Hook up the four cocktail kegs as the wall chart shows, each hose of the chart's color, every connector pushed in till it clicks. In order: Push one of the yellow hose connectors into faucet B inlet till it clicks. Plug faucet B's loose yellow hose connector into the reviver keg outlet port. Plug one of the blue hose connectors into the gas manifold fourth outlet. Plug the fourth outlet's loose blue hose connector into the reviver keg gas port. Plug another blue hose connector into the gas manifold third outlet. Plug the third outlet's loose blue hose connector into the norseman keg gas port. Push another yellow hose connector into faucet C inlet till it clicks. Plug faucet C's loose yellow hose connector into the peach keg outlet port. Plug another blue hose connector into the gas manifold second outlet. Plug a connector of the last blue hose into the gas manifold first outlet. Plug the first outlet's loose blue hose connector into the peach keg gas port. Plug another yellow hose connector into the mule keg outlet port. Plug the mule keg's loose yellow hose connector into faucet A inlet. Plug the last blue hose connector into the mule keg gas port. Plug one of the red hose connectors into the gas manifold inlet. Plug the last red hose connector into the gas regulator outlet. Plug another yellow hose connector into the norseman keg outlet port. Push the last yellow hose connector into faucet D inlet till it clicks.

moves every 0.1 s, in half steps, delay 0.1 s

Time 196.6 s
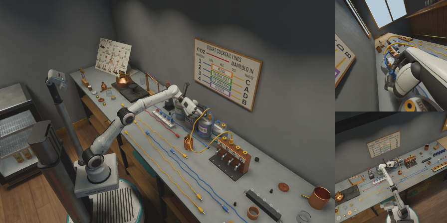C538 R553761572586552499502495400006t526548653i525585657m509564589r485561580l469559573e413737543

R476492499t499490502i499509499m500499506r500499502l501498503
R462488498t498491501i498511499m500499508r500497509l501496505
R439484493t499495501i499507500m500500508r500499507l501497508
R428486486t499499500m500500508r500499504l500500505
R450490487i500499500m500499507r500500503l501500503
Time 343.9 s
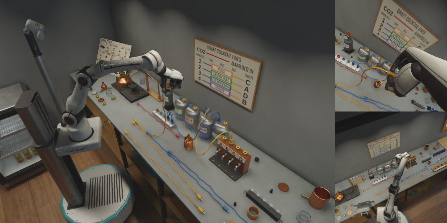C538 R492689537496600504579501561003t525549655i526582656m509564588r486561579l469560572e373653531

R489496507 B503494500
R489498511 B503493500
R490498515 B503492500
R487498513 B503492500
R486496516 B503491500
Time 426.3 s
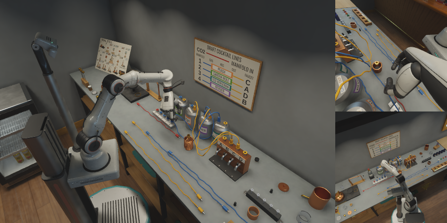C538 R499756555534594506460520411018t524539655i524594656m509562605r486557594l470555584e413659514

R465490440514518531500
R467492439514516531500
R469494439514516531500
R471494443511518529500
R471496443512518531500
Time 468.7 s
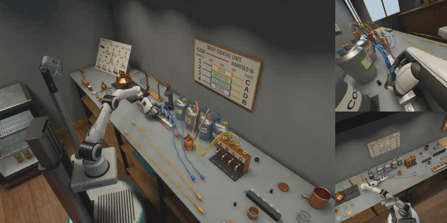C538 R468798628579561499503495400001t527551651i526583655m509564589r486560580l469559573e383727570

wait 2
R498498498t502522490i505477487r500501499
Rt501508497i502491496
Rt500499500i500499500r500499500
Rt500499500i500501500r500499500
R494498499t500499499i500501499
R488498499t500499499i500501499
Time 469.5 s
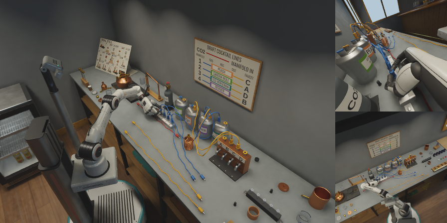C538 R467798628580561499502495400005t526549653i525585657m509564589r486560580l469559573e383727570

R476494499t499495500i499505499m500499502r500500502l500499502
R462488498t499489502i499510500m500499508r500499502l500500504
R441484493t499492502m500497510r500498508l501497507
R428482484500500500500i500503500m500499510l501499504
R447472476496496502500t499500501m500500507l501498506
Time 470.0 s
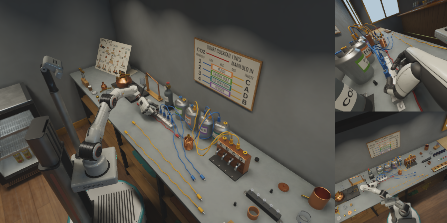C538 R457796628580560499503495400018t525539654i524595656m509561598r486558586l469557578e377720568

R478462466492492505500t499500501i500499500m500501505r500500503l501498504
R508462447489486507500r500500503l501498504
R520466429483480510500r500500503l500500502
R529472418479476510500r500500503
R535476414477474511500r500500503
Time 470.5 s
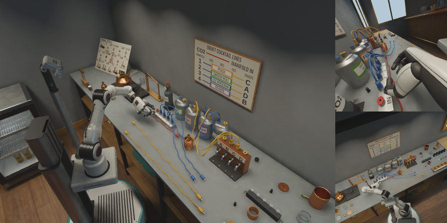C538 R455787614576565504517485403018t524539655i524595656m509562605r486557591l469555584e374701553

R539480413477474513500m500500501
R540480409477474513500
R538480409477474511500
R540478407477472511500
R540476405477472513500
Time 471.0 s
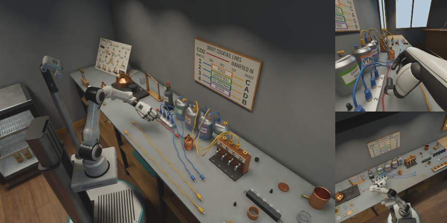C538 R465783591566574508545470416018t524539655i524595656m509562606r486557594l469556584e373686530

R539472403477474513500
R536468405479474510500
R537466401479472510500
R535464403479472512500
R535460401477472513500
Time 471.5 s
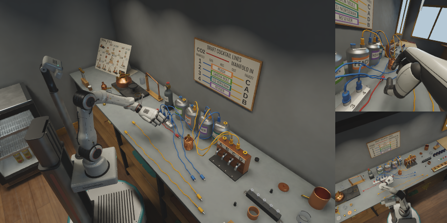C538 R474776566554584510569462439018t524539655i524595656m509562606r486557594l469556584e365678503

R536460405477474511500
R536462407477474511500
R537464415477472511500
R538468423477474511500
R541474431475474511500
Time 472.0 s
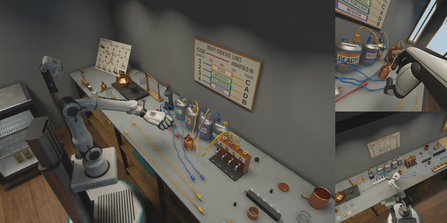C538 R483768542541591505587463468018t524539655i524595656m509562606r486557594l469556584e351678489

R543480439475474511500
R544484447475474509500
R545490455475476509500
R548496460475474509500
R549502468475474509500
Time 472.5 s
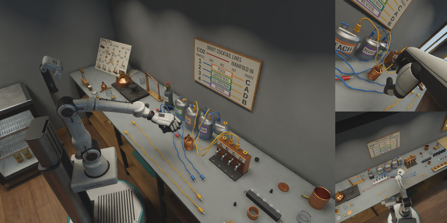C538 R494765527530595492595469499018t524539655i524595656m509562606r486557594l469556584e353677492

R551504470473474509500
R549506472475476509500
R549506470475476509500
R549506470475474509500
R551506468475474509500
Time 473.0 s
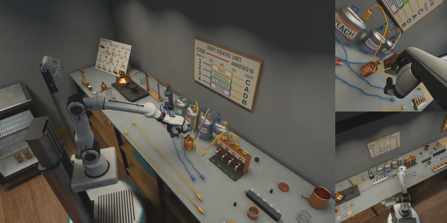C538 R507767519525594476594482528018t524539655i524595656m509562606r486557594l469556584e368678496

R548506464477474509500
R540502463481478508500
R534498462483482506500
R526494465486486504500
R519494470490490503500
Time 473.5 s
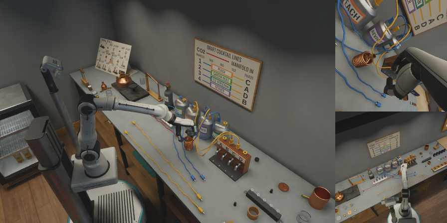C538 R519768509523590463587498549018t524539655i524595656m509562606r486557594l469556584e380680497

R508494483496494500500
hold
hold
R498498498
hold
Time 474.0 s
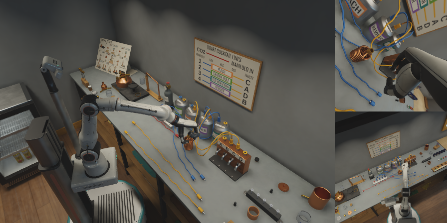C538 R521767506524589462585500553018t524539655i524595656m509562606r486557594l469556584e381680497

B499496500
B495487500
B489474500
R497496494500500500500 B484461500
B481451500
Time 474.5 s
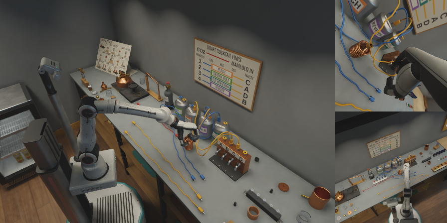C538 R519767495524589461585500552018t524539655i524595656m509562606r486557594l469556584e379680486

B479446500
B479446500
R498500502 B480449500
B482455499
B486466499
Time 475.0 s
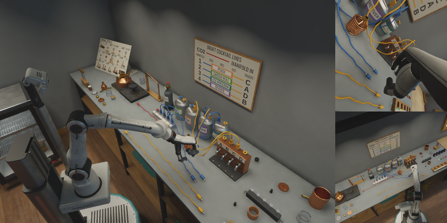C538 R515767465524589461585500552018t524539655i524595656m509562606r486557594l469556584e375680456

B491479500
hold
hold
hold
hold
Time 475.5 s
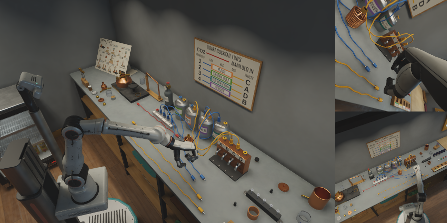C538 R514767460524589461585500552018t524539655i524595656m509562606r486557594l469556584e373680451

hold
hold
hold
R498502498
R498514498e500516500
R498532500e500534500
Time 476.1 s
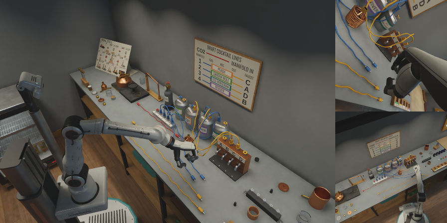C538 R514769460524589461585500552018t524539655i524595656m509562606r486557594l469556584e374681451

R498546500e502544500
R498550500e502544500
R498546498e502542500
R498540498e500540500
R498536498e500540500
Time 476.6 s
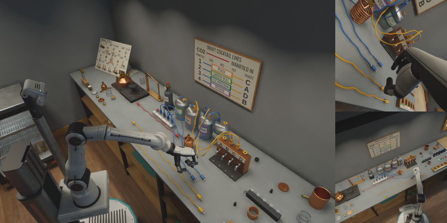C538 R514782460524589461585500552018t524539655i524595656m509562606r486557594l469556584e374693451

R498538498e500540500
R498536500e500540500
R498532500e498540500
R498520500e496536500
hold
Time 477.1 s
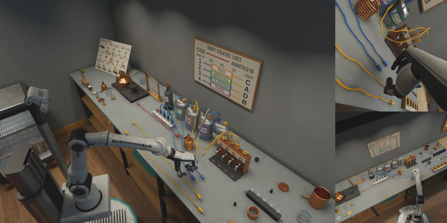C538 R514791460524589461585500552018t524539655i524595656m509562606r486557594l469556584e373703451

hold
R500498498
hold
hold
R508500503
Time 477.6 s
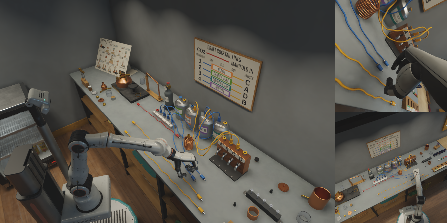C538 R514791460524589461585500552018t524539655i524595656m509562606r486557594l469556584e373704451

R521502510
R533502522
R534504530
R523516524
R509528511
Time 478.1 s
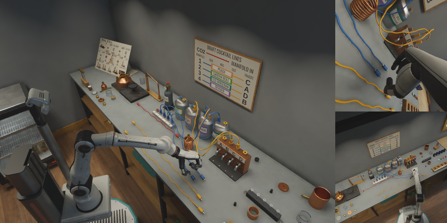C538 R521793465523589461585501552018t524539655i524595656m509562606r486557594l469556584e382706453

R500520502
hold
hold
hold
hold
hold
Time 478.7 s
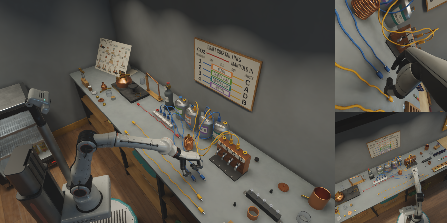C538 R521796466524589461585500552018t524539655i524595656m509562606r486557594l469556584e382707453

R498500500
hold
R498498500
hold
R498498500
hold
R496504498496502498500t500501499i500499499l501500500
R494514499489506495500t500505498i500495498m500500497r499500497l501500498
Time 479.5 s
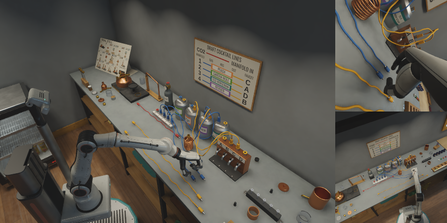C538 R521796466524589460586500552018t524539655i524594656m509562606r486557594l470556584e382707453

R494520501483508492500t500502500i500498500m500500499r499500500l501500500
R494522501481510490500t501505499i501495499m500500497r500500498l500500498
R494524503481510488500t500498501i500502501m500500502r500500501l500500502
R496528502479510488500r500500501
R496532500483508490500i499503501
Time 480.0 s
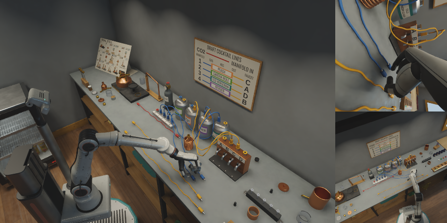C538 R520803465527578444590501544015t524541654i525593656m509562605r486557593l470556584e384707457

R498534500489504493500
R498532500
R498528498
R498516498
R498506498
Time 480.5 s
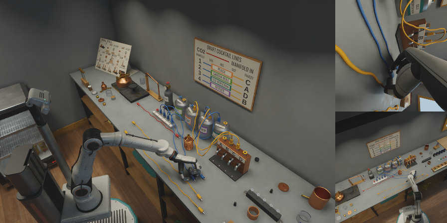C538 R520810465528575440591500542016t524540654i524593656m509562605r486557594l470556585e387709459

hold
hold
Rt501505500i500497500
R500502498t501506500i500495500
hold
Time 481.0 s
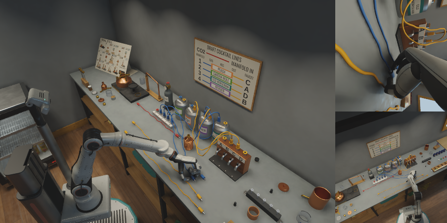C538 R520810465528575440591500542012t524544654i524592656m509562605r486557594l470556585e387709459

Ri501495500
Ri501495500
Ri501495500
Rt500502500i500495500
Rt500503500i500495500
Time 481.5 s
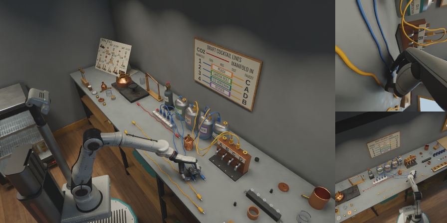C538 R521810465528575440591500542006t524547654i525586657m509562605r486557594l470556585e387709459

Rt500503500i500495500
Rt501503499i501495498m500500499l501500499
Rt502512494i503487493m500500496r500501496l501500496
Rt503521489i504480488m500499495r500500496
Rt503522488i504478487m500500495r500500496l501501496
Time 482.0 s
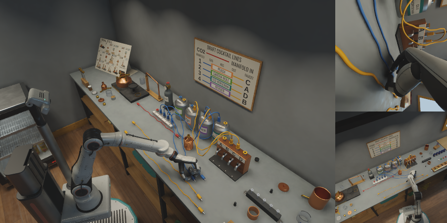C538 R520810465528575440591500542002t524549654i525584656m509561602r486557590l470556582e387709459

R498502496t503523488i505477487m500500495r500500496l501501496
Rm500500496r500500496
Rt503523489m500500496r500501496l500501497
Rm500500496r500501496l500501497
Rt503523488m500500496r500501496l500501497
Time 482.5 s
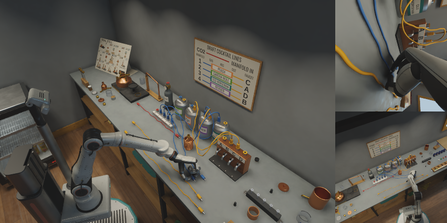C538 R520810465528575440591500542002t524549654i525584656m509561594r486558584l470558576e387709459

Rm500501496r500501496l500501497
hold
Rm500502498r499502498l500501498
R498496496
R498476498
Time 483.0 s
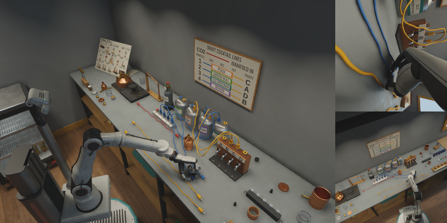C538 R520810465528575440591500542003t524549654i525584656m509564590r486560580l469559572e387709459

R496454500t503521489i505479488m500501499r500502499
R494440503500502500500t502517491i504482490m500501498
R491440507504504498500t502513494i503486493r500502498l500501499
R482442516511512493500t501511495i502488494
R472446523517520488500t501510496i501489495r499500499
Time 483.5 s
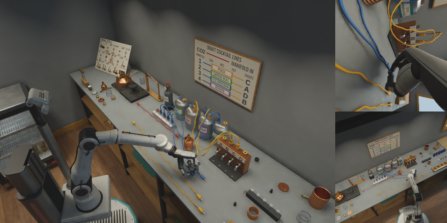C538 R518796467527576441592496538004t525549654i526583657m509565588r486562578l468560571e380706458

R473462525521524486500t501511495i502488494r499500500l501499500
R474474523523524485500t502514493i503486492m500500501l501499501
R474482521521526488500t502516492i503483491
R476484517521526490500t502519491i503481490
R478486517521526490500t502521489i504479488
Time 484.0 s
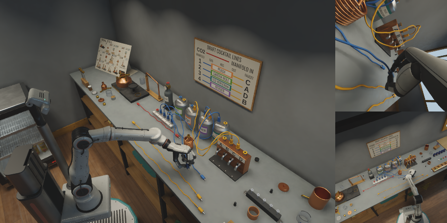C538 R511789474525584451597479513004t524549654i525583657m509565589r485562579l469560572e374704458

R478486517523526489500t503523488i505477486
R476486517521526490500
R477486515521526490500t504524488i502476485
R478488517521526490500
R477490515521526490500
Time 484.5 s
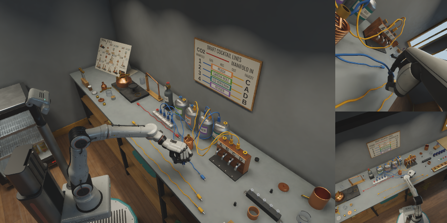C538 R505786479524590464594469484003t523549655i525583657m509565589r485562579l469560572e370703458

R476490515523528489500
R477488515521526490500
R477488515521526490500
R477488515521526490500
R476488515523526491500
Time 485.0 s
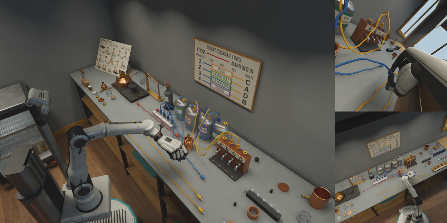C538 R499784484527593477582465455003t523549655i525583657m509565589r485562579l469560572e368703458

R476488515523526491500
R477490515521526490500
R477490515521526490500
R476490515521526492500
R477490513519524492500
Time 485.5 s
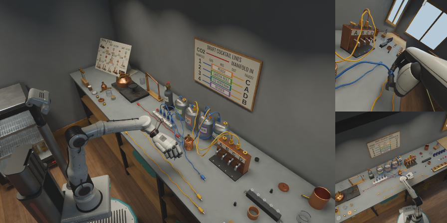C538 R493781489532594489564470429003t523549655i525583657m509565589r485562579l469560572e366703459

R487494508511514495500
R498498500504504500500
R500498498t505523488i505477486
Rt504518491i504481489m500500498r500501499l500500499
Rt503514493i503485492r500501498l500501498
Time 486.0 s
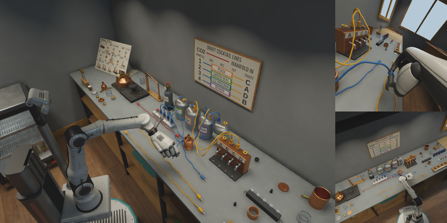C538 R492780491534594492558473424003t524549655i525583657m509565588r485562579l468560572e366703459

R500496498t502512495i502488494l500501499
R500488498m500500501r500499500l501500500e500488500
R498476498l501499501e500476500
R498466498t502513494i502487493r500500501e500466500
R498458498t502512495i502488494e500462500
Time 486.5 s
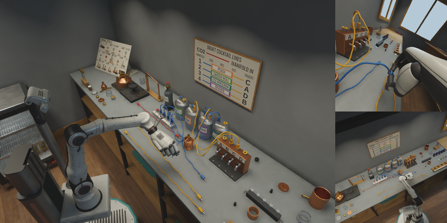C538 R492776491533594492559473424004t524549655i525583657m509565588r486561578l468560571e366698459

R500448498l501500501e498458498
R500448498e498458498
R500452498e500458500
R498456500e500458500
R498456500e500458500
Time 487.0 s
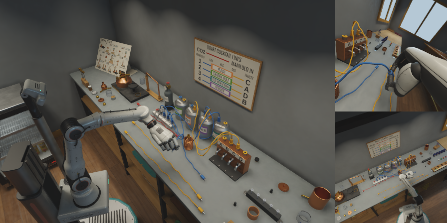C538 R492763491533594492559473424004t524549655i525583657m509565588r486562579l468560572e366687459

R498460498e500458500
R500460498e500458500
R500456498e500458500
R500456498e500458500
R498456498e500458500
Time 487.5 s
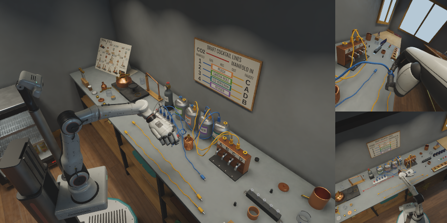C538 R492752491533594492559473424004t524549655i525583657m509565588r486562579l468560572e366675459

R498456498e500458500
R498456498e500458500
R500456498e500458500
R500458498e500458500
R498458498e500458500
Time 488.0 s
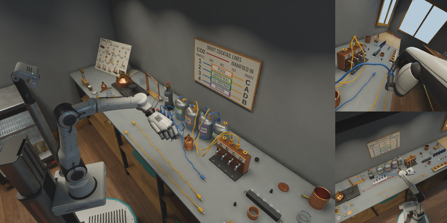C538 R492740491533594492559473424004t524549655i525583657m509565588r486562579l468560572e366664459

R498458498e500458500
R498458498e500458500
R498468498e502460500
R500478498e502468502
R500488498
